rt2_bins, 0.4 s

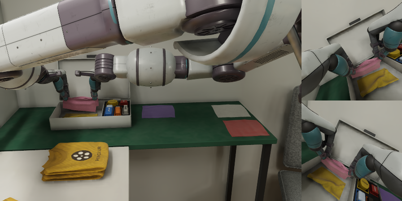R 864 189 98, 36 5 -93, 91 -26 33, 0, tips 20 47 154, 26 62 154, 9 55 85. L 914 305 98, 22 -30 -93, -83 45 -34, 0, tips 21 -48 155, 25 -66 155, 9 -55 85. Base. Camera -345 500 519, 84 -41 -35, -44 -90 -1

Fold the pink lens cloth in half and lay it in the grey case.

0 120 131 115 128 128 128 255 128 128 128 128 128 128 128 128 128 121 131 115 128 128 128 255 128 128 128 128 128 128 128 128 128 128 128 128
